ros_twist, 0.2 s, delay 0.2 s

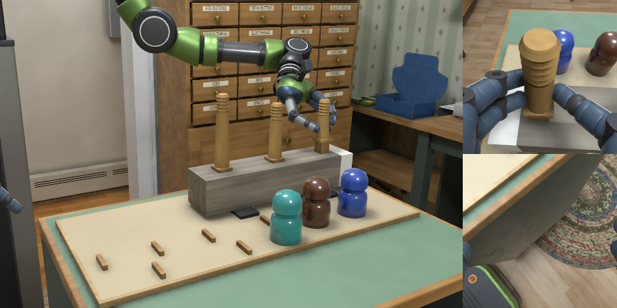R 515 -7 83, 39 43 -82, 80 -60 7, 126, tips 0 -75 146, 12 74 147, -12 74 147. L 487 664 152, 85 5 -52, 1 -100 -7, 19, tips 0 18 144, 12 -18 146, -12 -18 146. Base. Camera 1310 -27 433, -83 47 -32, 49 87 2

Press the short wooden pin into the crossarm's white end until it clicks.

right_twist: {linear: {x: 0.000, y: 0.000, z: 0.000}, angular: {x: 0.00, y: 0.00, z: 0.00}}
right_gripper: {position: 0.126}
right_thumb: {thumb_x: 0.000, thumb_y: 0.000, thumb_z: 0.000}
right_index: {index_x: 0.000, index_y: 0.000, index_z: 0.000}
right_middle: {middle_x: 0.000, middle_y: 0.000, middle_z: 0.000}
left_twist: {linear: {x: -0.001, y: 0.002, z: -0.024}, angular: {x: 0.00, y: 0.00, z: 0.00}}
left_gripper: {position: 0.004}
left_thumb: {thumb_x: 0.000, thumb_y: 0.000, thumb_z: 0.000}
left_index: {index_x: 0.000, index_y: 0.000, index_z: 0.000}
left_middle: {middle_x: 0.000, middle_y: 0.000, middle_z: 0.000}
cmd_vel: {linear: {x: 0.000, y: 0.000}, angular: {z: 0.00}}
